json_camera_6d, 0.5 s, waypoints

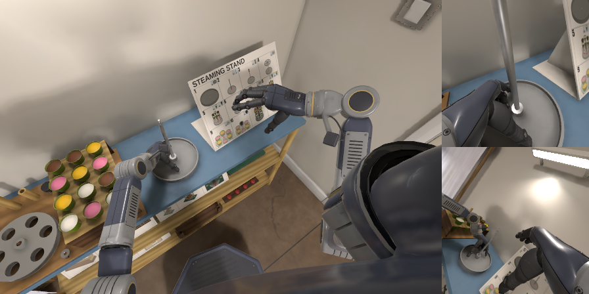R 86 -77 551, -55 30 78, -78 -52 -35, 96, tips 15 -12 123, 21 106 124, 4 106 125, -13 107 122, -28 104 102. L -192 39 809, 46 32 83, 38 77 -52, 72, tips 15 12 123, 15 -105 124, 6 -44 74, -10 -40 66, -22 -39 59. Base. Camera 734, 0 -54 -84
{"right": {"position": [0.086, -0.077, 0.551], "rotation": [-0.303, 0.801, -0.516, -0.781, -0.520, -0.348], "gripper": 0.096, "thumb": [0.015, -0.012, 0.123], "index": [0.021, 0.106, 0.124], "middle": [0.004, 0.106, 0.125], "ring": [-0.013, 0.107, 0.122], "little": [-0.028, 0.104, 0.102]}, "left": {"position": [-0.192, 0.039, 0.809], "rotation": [0.798, -0.556, -0.232, 0.384, 0.766, -0.515], "gripper": 0.072, "thumb": [0.015, 0.012, 0.123], "index": [0.015, -0.105, 0.124], "middle": [0.006, -0.044, 0.074], "ring": [-0.010, -0.040, 0.066], "little": [-0.022, -0.039, 0.059]}, "base": [0.000, 0.000, 0.000]}

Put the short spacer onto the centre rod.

{"right": {"position": [0.086, -0.077, 0.550], "rotation": [-0.303, 0.801, -0.516, -0.781, -0.519, -0.347], "gripper": 0.096, "thumb": [0.015, -0.012, 0.123], "index": [0.021, 0.106, 0.124], "middle": [0.004, 0.106, 0.125], "ring": [-0.013, 0.107, 0.122], "little": [-0.028, 0.104, 0.102]}, "left": {"position": [-0.208, 0.001, 0.737], "rotation": [0.798, -0.556, -0.232, 0.384, 0.766, -0.515], "gripper": 0.045, "thumb": [0.015, -0.005, 0.125], "index": [0.015, -0.082, 0.126], "middle": [0.006, -0.044, 0.075], "ring": [-0.010, -0.040, 0.066], "little": [-0.021, -0.039, 0.060]}, "base": [0.000, 0.000, -0.001]}
